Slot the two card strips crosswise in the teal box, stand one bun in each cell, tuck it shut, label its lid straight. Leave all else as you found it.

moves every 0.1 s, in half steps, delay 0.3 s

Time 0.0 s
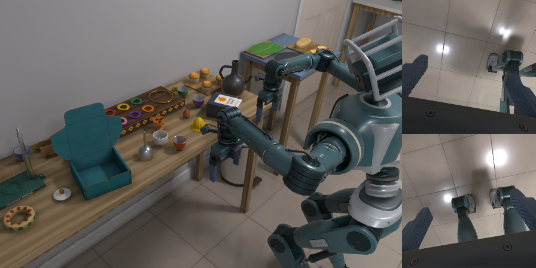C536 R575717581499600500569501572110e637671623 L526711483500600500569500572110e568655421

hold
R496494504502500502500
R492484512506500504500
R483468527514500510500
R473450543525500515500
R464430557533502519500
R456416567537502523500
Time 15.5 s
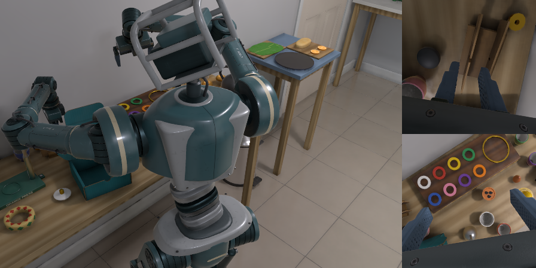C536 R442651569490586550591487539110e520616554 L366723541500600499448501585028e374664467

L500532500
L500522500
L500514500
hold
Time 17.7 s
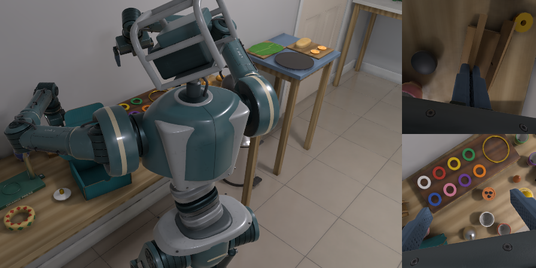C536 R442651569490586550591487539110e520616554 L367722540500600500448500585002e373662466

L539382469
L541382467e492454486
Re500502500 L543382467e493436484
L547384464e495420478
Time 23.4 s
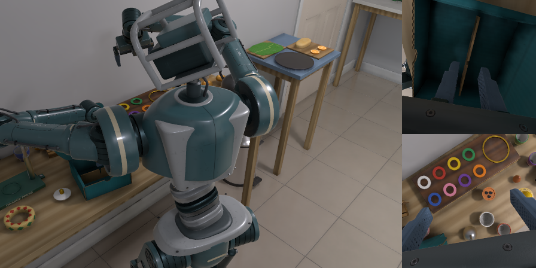C536 R442651569490586550591487539110e520616554 L413717503500600500446500584028e367645444

L435400468
L425412478498500500500
L414438503
L409466529498502500500e500486508
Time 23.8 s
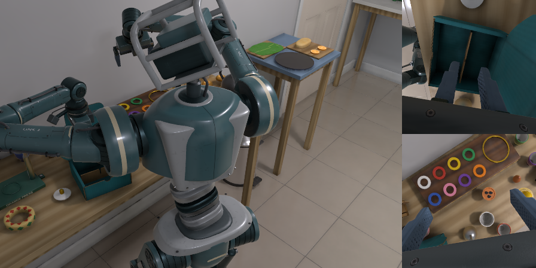C536 R442651569490586550591487539110e520616554 L403694497500600501447500585028e367640429

L412498555
L418526575
L427550586
L435564592500500500500
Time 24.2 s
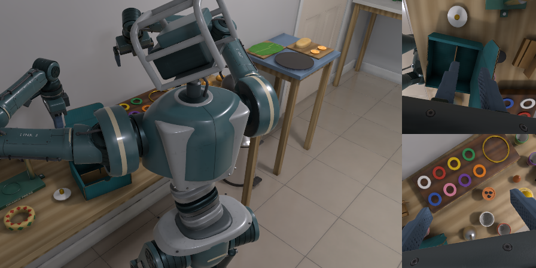C536 R442651569490586550591487539110e520616554 L385682500501600500447500585028e367638429

L443572594
L449578594e509512594
L453582594
L457584589502502502500
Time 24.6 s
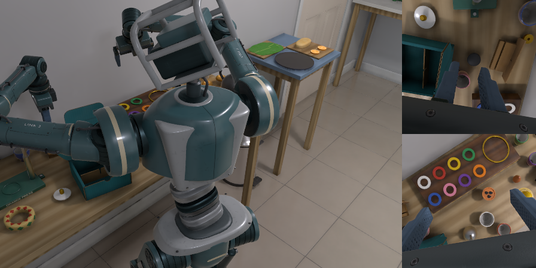C536 R442651569490586550591487539110e520616554 L370693518501600499447501585028e367640447

L465580579
L472570565
L480552547
L487534530500500502500
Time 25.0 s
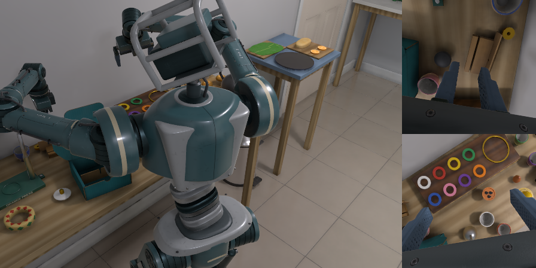C536 R442651569490586550591487539110e520616554 L361709537501600499448501585028e372646467

L495518516
hold
hold
hold
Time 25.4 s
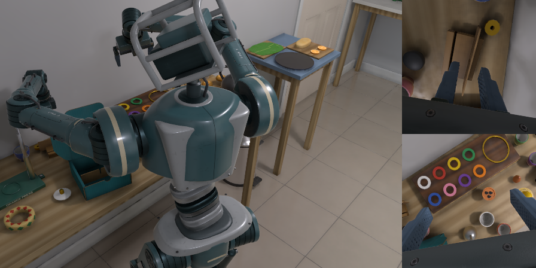C536 R442651569490586550591487539110e520616554 L357718546501600499448501585028e377650476

L500508500
L500516500
L500528500
L500538500
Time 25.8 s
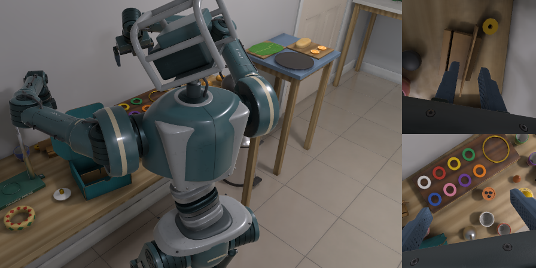C536 R442651569490586550591487539110e520616554 L357719547500600500448500585028e377651476

L500546500
L500546502
L500540502
L500532500
